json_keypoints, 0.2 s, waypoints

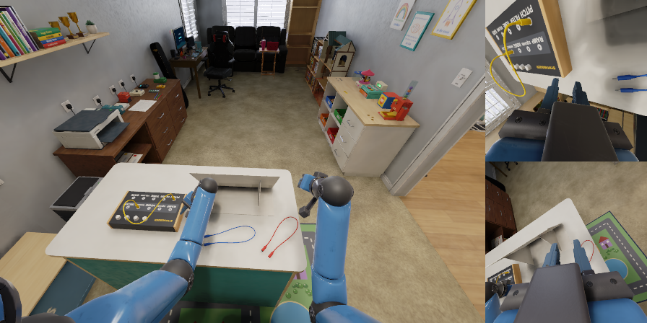R 555 -200 364, 71 2 -71, -24 -93 -26, 30. L 549 291 128, -5 54 -84, -40 -78 -48, 30. Base. Camera 92 5 887, 74 4 -67, 6 -100 0
{"right": {"points": [470.6, -202.5, 449.0, 561.1, -176.9, 370.5, 549.3, -223.2, 357.4]}, "left": {"points": [555.6, 225.4, 228.5, 539.1, 271.1, 116.0, 559.2, 309.9, 139.8]}, "base": [0.0, 0.0, 0.000]}

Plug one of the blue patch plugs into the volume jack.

{"right": {"points": [470.4, -202.5, 448.9, 561.0, -176.8, 370.5, 549.2, -223.1, 357.4]}, "left": {"points": [556.0, 202.2, 215.4, 532.2, 249.3, 104.8, 559.1, 285.6, 125.7]}}
